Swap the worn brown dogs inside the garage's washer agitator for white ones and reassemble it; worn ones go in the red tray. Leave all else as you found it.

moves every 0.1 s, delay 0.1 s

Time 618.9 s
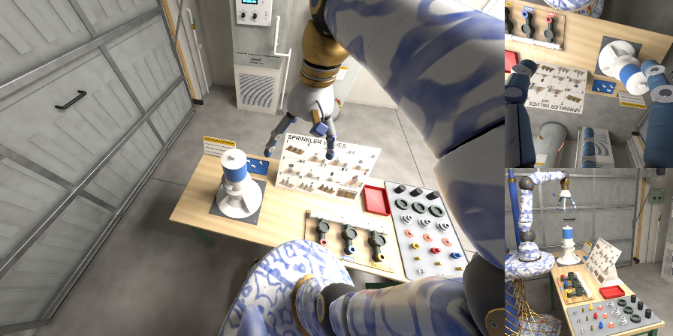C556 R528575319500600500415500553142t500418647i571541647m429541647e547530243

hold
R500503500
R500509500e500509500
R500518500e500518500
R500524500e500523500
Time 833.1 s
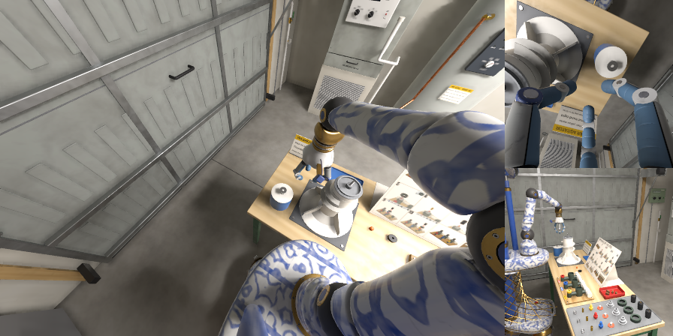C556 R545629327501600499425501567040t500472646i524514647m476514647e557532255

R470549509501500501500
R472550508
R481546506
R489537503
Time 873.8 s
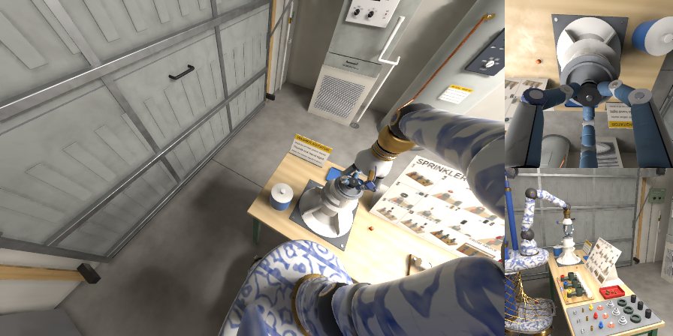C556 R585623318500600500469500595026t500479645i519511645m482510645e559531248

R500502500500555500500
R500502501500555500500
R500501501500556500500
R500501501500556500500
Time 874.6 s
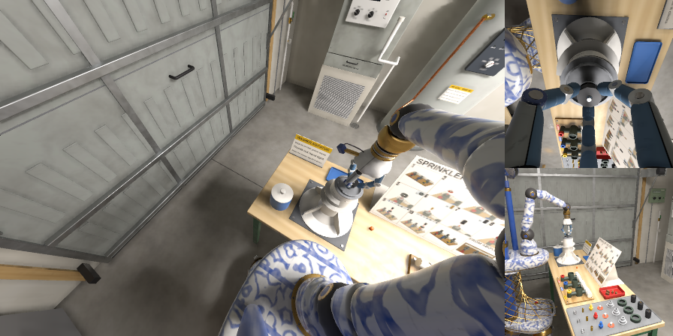C556 R585623318500600500595500531026t500479645i519510645m481510645e558531248

R500502501500555500500
R501501500500555500500m514494494
R501502500500556500500
R501502500500556500500
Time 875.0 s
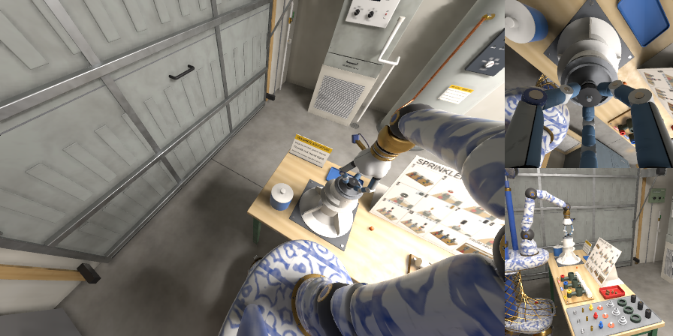C556 R585623318500600500589500455026t500479645i519510645m481510645e558531248

R501502500500555500500
R501502500500555500500
R501502500500555500500
R501502500499552500500
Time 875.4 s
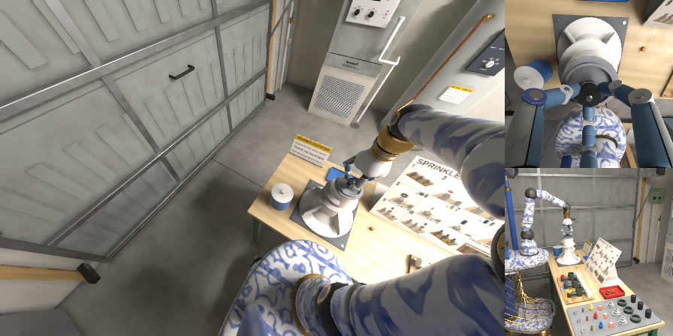C556 R585623318500600501541501409026t500479645i519510645m481510645e557531248

R501502500499534500500
hold
R501502499500503500500
hold
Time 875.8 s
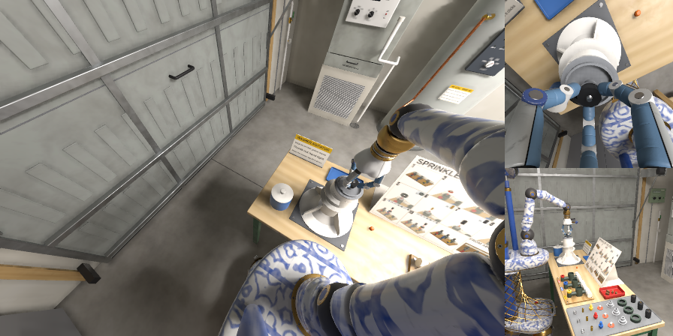C556 R585623318500600500493500400026t500479645i519511645m481510645e557531248

R500500500500500500500
hold
hold
hold
R500500500
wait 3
Rt500510496i486492493m514494494
R500501500t500505498i493496497m507497497
R501502499500498500500t500499500i500500501m500500501
R501501499500493500500i501500500m499500500
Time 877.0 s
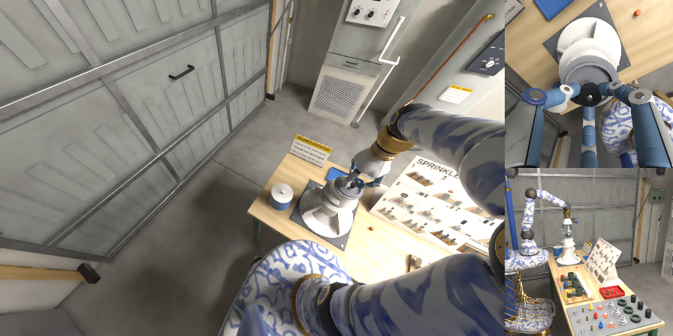C556 R585623318500600500493500400027t500479645i519511646m481511645e557531248

R501500499500486500500t500498500i501501500m499501500
R500500500500470500500t500498500i502501500m499502500
R500500500500455500500t500497500i503502500m498503500
R500500500500448500500t500497500i504502500m497503500
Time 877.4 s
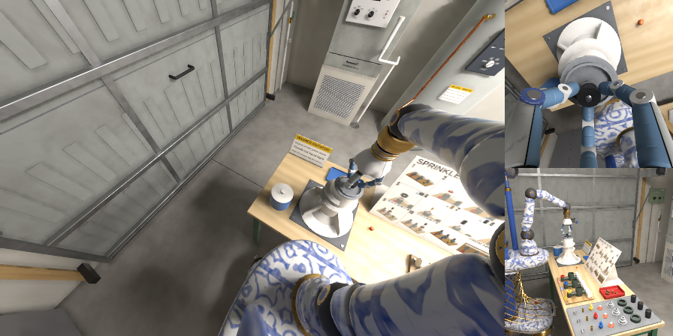C556 R585623318500600500515500401032t500476646i520512646m479511646e557531248

R500500500500446500500
R500499500500446500500t500497500
R500499500500446500500i502501500m498501500
R500500500500446500500t500497501
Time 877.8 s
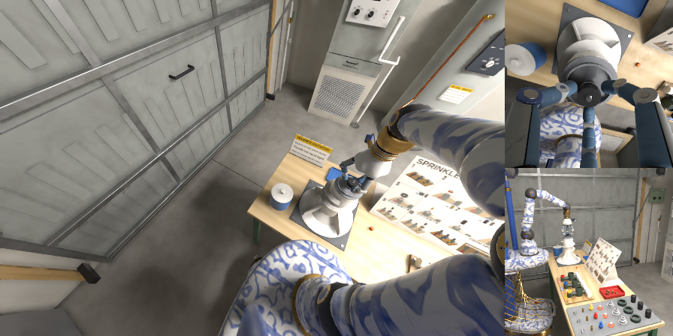C556 R585622318500600500585500447039t500472646i524514646m476514646e557531248

R500500500500446500500
R500500500500446500500
R500500500500446500500
R501500500500446500500
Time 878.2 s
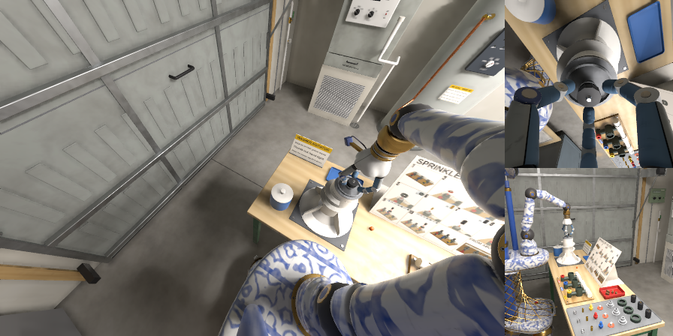C556 R585623318500600500598500522043t500470647i525515646m475515646e557531248

R501500500500446500500
R500500500500446500500
R500500500499446500500
R500500500499446500500
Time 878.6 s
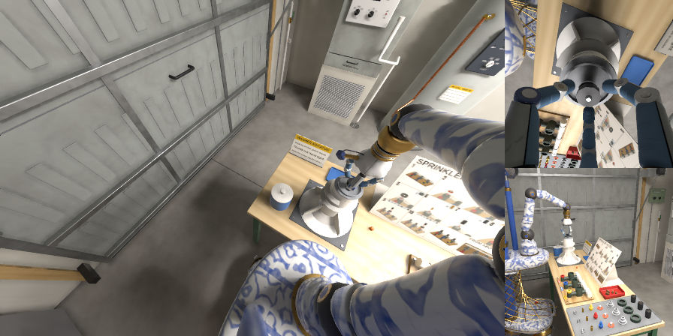C556 R585623318500600500555500584043t500470647i525515646m475515646e558531248

R500500500500445500500
R500499500500445500500
R500499500500446500500
R500500500500446500500
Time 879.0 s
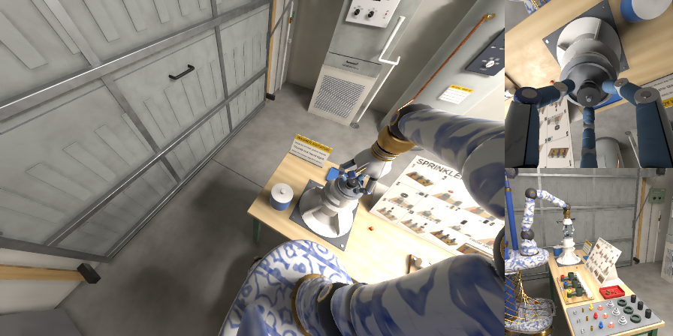C556 R585622318500600500480500598043t500470647i525515646m475515646e558531248

R500500500500446500500
R500500500500446500500
R500500500500445500500
R500500500500445500500
